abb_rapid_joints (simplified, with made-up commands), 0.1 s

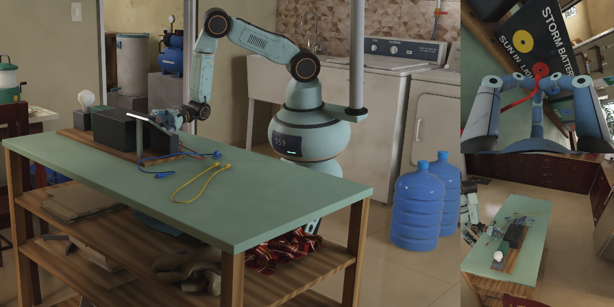R joints 41 53 116 141 82 -113, 511 -288 53, 99 -4 -16, 4 -87 50, 8, tips 0 -12 132, 10 6 130, -10 6 132. Torso joints 255. Base. Camera 1797 1297 565, -71 -65 -28, -68 73 3
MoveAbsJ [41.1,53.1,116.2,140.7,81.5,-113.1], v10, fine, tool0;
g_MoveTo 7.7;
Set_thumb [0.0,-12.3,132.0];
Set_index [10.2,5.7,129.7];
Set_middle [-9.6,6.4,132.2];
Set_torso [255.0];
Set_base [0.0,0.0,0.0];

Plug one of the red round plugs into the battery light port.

MoveAbsJ [39.9,52.4,115.3,142.0,79.2,-112.2], v100, fine, tool0;
g_MoveTo 0.0;
Set_thumb [0.0,-0.1,123.6];
Set_index [-2.3,-2.2,118.8];
Set_middle [5.3,-5.5,118.3];
Set_base [-0.1,0.1,0.0];
